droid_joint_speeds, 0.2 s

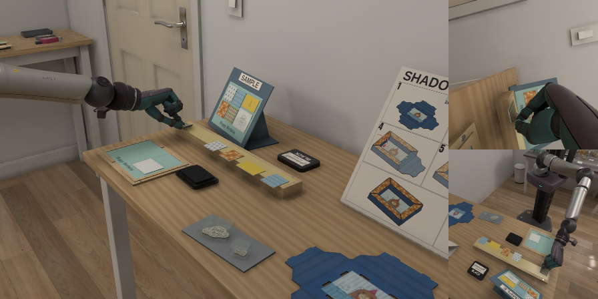R joints -85 87 -69 67 22 8 16, 604 504 46, 65 -26 -71, 63 71 31, 0, tips 14 40 124, 17 51 126, 6 44 68, -10 40 61, -20 39 55. Torso joints 662. Base. Camera 421 -691 533, 22 88 -43, 97 -26 -2

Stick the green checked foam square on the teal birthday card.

[0.07, -0.05, -0.02, -0.29, -0.13, 0.47, -0.15, 1.00, 0.000, 0.000, 0.000, 0.000, 0.000, 0.000, 0.000, 0.000, -0.009, 0.000, 0.000, -0.006, -0.001, 0.000, -0.006, 0.000, 0.000, 0.000, 0.00]
